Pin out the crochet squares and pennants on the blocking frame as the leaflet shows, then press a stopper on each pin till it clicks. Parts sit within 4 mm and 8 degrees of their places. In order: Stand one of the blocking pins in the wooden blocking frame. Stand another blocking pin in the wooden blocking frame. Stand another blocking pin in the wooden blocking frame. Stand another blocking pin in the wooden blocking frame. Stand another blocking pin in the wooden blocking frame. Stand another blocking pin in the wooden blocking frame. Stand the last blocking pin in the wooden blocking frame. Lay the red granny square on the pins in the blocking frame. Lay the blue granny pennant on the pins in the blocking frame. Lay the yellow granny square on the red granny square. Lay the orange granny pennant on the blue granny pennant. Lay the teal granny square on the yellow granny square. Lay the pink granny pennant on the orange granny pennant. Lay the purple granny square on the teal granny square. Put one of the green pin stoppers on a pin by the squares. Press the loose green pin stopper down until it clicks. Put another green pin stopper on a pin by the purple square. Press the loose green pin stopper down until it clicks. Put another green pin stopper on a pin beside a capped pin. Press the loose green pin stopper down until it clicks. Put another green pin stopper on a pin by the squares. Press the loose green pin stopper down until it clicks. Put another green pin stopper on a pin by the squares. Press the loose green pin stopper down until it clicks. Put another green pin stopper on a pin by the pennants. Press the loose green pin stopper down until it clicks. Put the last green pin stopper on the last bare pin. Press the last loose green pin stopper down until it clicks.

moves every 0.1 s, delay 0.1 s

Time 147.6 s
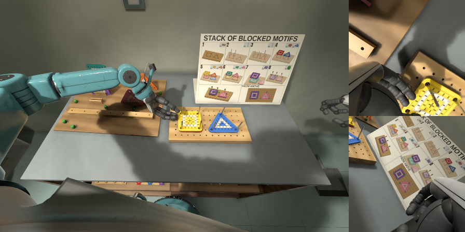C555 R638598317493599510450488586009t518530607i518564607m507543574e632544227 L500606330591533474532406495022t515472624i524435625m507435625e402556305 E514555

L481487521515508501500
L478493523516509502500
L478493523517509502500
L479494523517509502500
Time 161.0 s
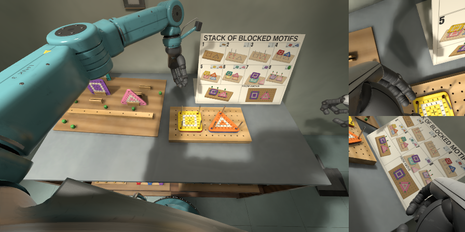C555 R638598317493599510450488586009t518530607i518564607m507543574e632544227 L507588353532560427529420447022t515472624i524435625m507435625e451537319 E514555

L453495523511510509500
L454495522511510509500
L454495522512510509500
L453496522511511509500
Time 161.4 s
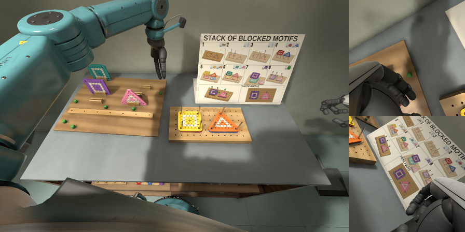C555 R638598317493599510450488586009t518530607i518564607m507543574e632544227 L486586363513575435529434430022t515472624i524435625m507435625e442532319 E514555

L453495522511511509500e476490498
L453495522511510508500e474490497
L453496521511510508500e474491496
L453496521511510509500
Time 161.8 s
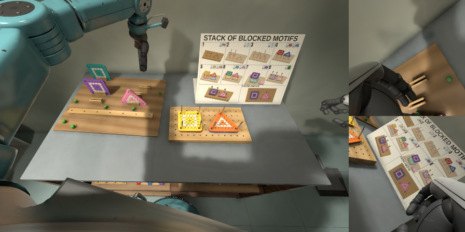C555 R638598317493599510450488586009t518530607i518564607m507543574e632544226 L466584373494585448524450417022t515472624i524435625m507435625e431528318 E514555

L453496522512510509500
L453497522512510509500
L453496521511510509500
L453496521511510509500
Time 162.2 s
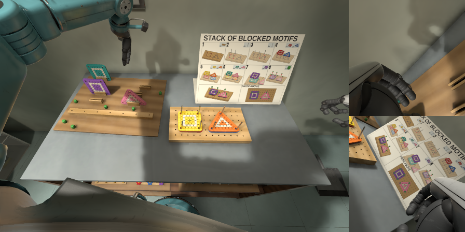C555 R638598317493599510450488586009t518530607i518564607m507543574e632544227 L445583383476590465517468407022t515472624i524435625m507435625e420527316 E514555

L453496521511510508500
L453497521511510508500e476498489
L452498521512510509500
L454501520511510509500
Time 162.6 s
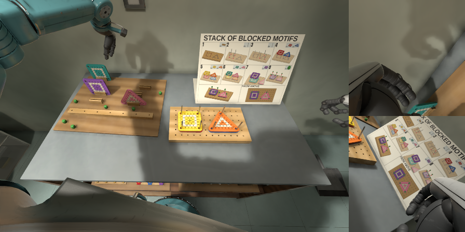C555 R638598317493599510450488586009t518530607i518564607m507543574e632544227 L424581392461591484505485401022t515472624i524435625m507435625e410527312 E514555

L461514517509509507500
L470526513507506505500
L483528508505503503500
L493523503
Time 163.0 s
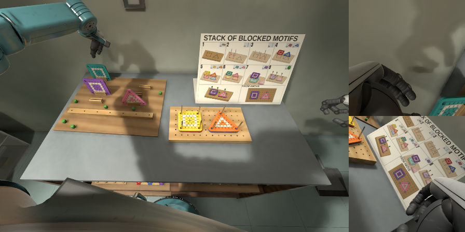C555 R638598317493599510450488586009t518530607i518564607m507543574e632544227 L407586400451587501494498400022t515472624i524435625m507435625e403531309 E514555

L499513500
hold
L500500500500501500500
L500500500
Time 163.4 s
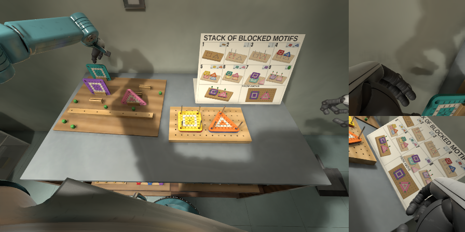C555 R638598317493599510450488586009t518530607i518564607m507543574e632544226 L405593401450586503493500400022t515472624i524435625m507435625e403534309 E514555

hold
L500501500
L497506500
L494513500
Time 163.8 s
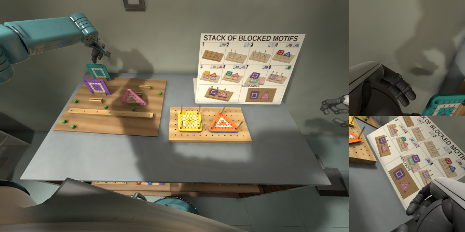C555 R638598317493599510450488586009t518530607i518564607m507543574e632544227 L405593401450586504492500400022t515472624i524435625m507435625e403534309 E514555

L491517500500499500500
L491517501t500497500i500502500m500503500
L492515501t500495500i500504500m500505500
L493512500i500504500m500505500
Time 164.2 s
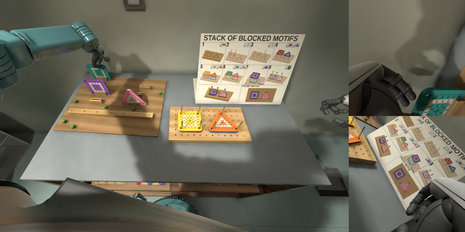C555 R638598317493599510450488586009t518530607i518564607m507543574e632544227 L402600402450586503493500400019t515470624i524436625m507436625e403537309 E514555

L496507500t500496500i500504500m500504500
L498502500t500496499i500502500m499502499
Lt500499500m500501500
Lt500497499i500502499m500502499
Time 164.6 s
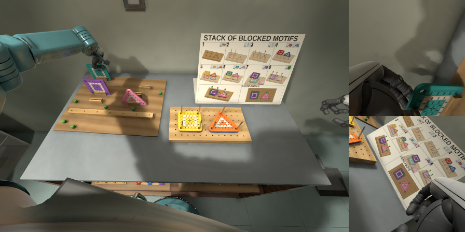C555 R638598317493599510450488586009t518530607i518564607m507543574e632544227 L400602402450586503493500400010t515465624i524440625m506441625e403539309 E514555

Lt501492497i499504498m500505498
Lt500497500i500504500m500504500
Li500501501m500503501
Lt499505501i500501501m500498501
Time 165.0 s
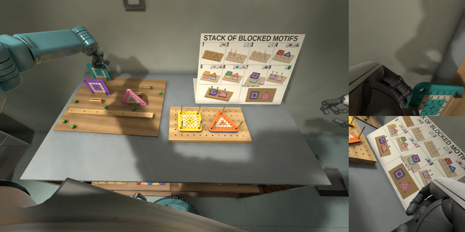C555 R638598317493599510450488586009t518530607i518564607m507543574e632544227 L400602402450586503493500400004t516462623i524443625m507444625e403539309 E514555

Li500504500
hold
Li500505500
Lt501496499i500501499m500502499
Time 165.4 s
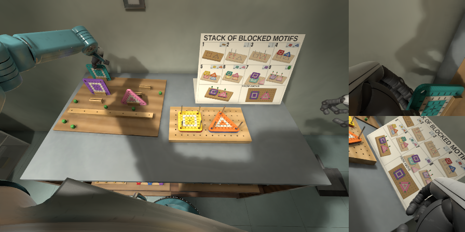C555 R638598317493599510450488586009t518530607i518564607m507543574e632544227 L400602402450586503493500400007t515466624i524447625m507442625e403539309 E514555

Lt501488497i499503498m499506498
Lt502481494i498506497m499509496
Li498508496
Li498510496m500507497
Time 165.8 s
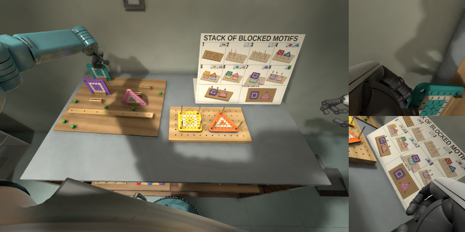C555 R638598317493599510450488586009t518530607i518564607m507543574e632544227 L400602402450586503493500400000t515461623i524446625m506446624e403539309 E514555

Li498511496
hold
Li497510496
hold
L500499500
L500491500
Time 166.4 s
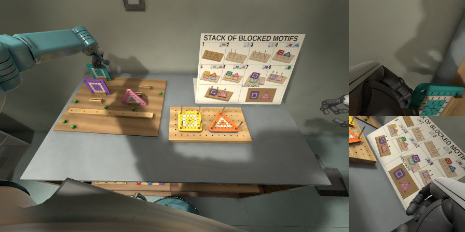C555 R638598317493599510450488586009t518530607i518564607m507543574e632544227 L400602402450586503493500400000t515462623i524447625m507447624e403539309 E514555

L500480500e497488498
L500471500e496484498
L502466499499499499500e497482498
L513470496496496496500
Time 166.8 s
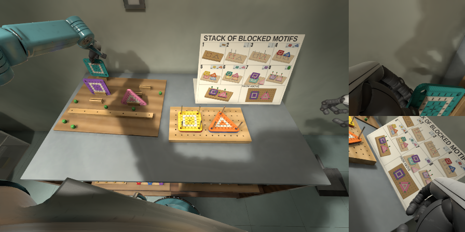C555 R638598317493599510450488586009t518530607i518564607m507543574e632544227 L400593402450587503493500400000t515462623i524447625m507446624e402535308 E514555

L526476493493492493500
L535487490491489491500
L537495489490488490500
L538501488489487489500
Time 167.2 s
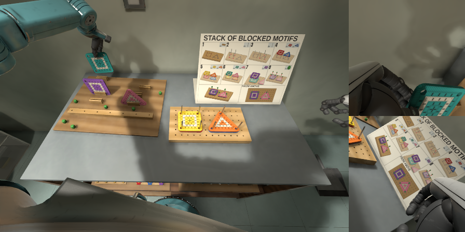C555 R638598317493599510450488586009t518530607i518564607m507543574e632544227 L412585398460591489505490401000t515462623i524447625m507446624e406530310 E514555

L538502488489487489500
L539502488489487489500
L539501488489487489500
L538502487489488489500
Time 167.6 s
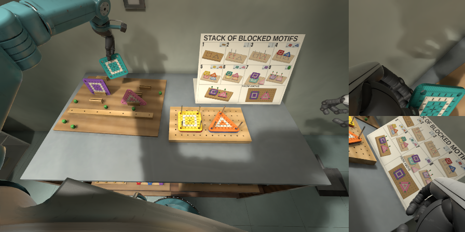C555 R638598317493599510450488586009t518530607i518564607m507543574e632544227 L429586392479593468520472406000t515462623i524448625m507446624e417530315 E514555

L537502486490488489500
L536502484490487489500
L536502482489487489500
L536502480489487489500e512500502
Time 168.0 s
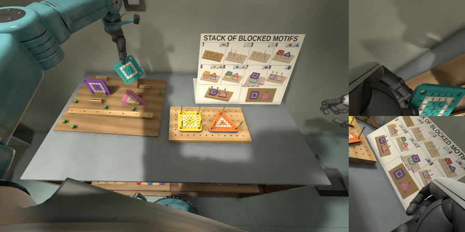C555 R638598317493599510450488586009t518530607i518564607m507543574e632544227 L445586385502588453531454416000t515462623i524448625m507446624e427531318 E514555

L535502478489488489500
L534502475489488489500
L534503473489487489500
L533503472490487489500
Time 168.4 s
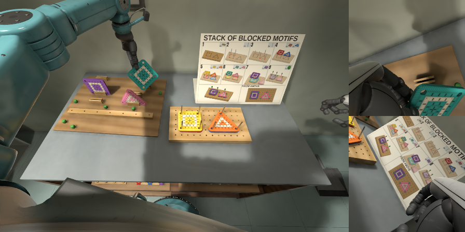C555 R638598317493599510450488586009t518530607i518564607m507543574e632544227 L461587374525577442536437431000t515462623i524448625m507446624e430532318 E514555

L533503470490487489500
L532503467489487489500e482508496
L532504465489487489500e481509495
L532504464489488488500e480511494
